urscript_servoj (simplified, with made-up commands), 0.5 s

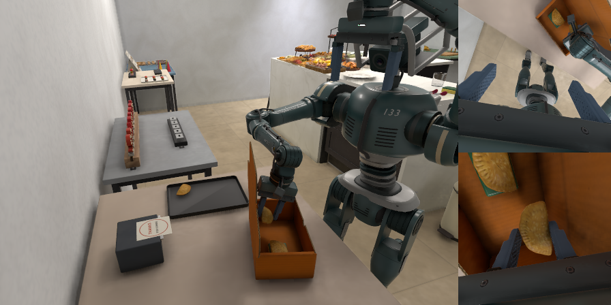R joints 83 18 -87 89 69 -95 14, 513 -62 88, 21 -15 -97, 80 -55 26, 43. L joints 152 8 -130 48 -29 115 -148, 437 125 524, 0 0 -100, 0 -100 0, 110. Torso joints 501. Base. Camera 1015 469 657, -51 -74 -44, -82 58 -3
right: servoj([1.4487, 0.3157, -1.5107, 1.5471, 1.1990, -1.6614, 0.2449])
right: rq_move(156)
left: servoj([2.6488, 0.1328, -2.2661, 0.8316, -0.5067, 2.0138, -2.5880])
left: rq_move(0)
set_torso([0.501])
set_base([0.000, 0.000, 0.0000])

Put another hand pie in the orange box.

right: servoj([1.3528, 0.3078, -1.5608, 1.4857, 1.1096, -1.5591, 0.2272])
right: rq_move(158)
